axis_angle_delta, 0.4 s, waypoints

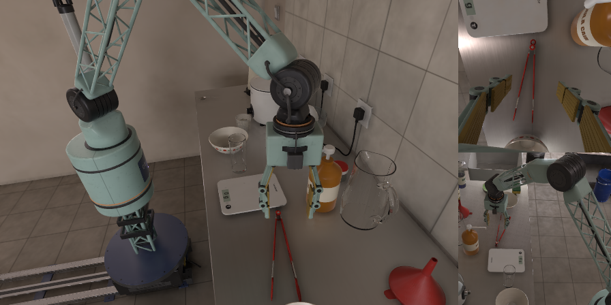R 639 -579 1038, -3 -8 -100, 98 -22 -1, 100. Camera 455 -1048 1585, 7 81 -58, 99 -14 -8

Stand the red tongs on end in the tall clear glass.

position: -2.2 -0.9 -9.6; rotation: -0.33 -0.66 0.67 0.3
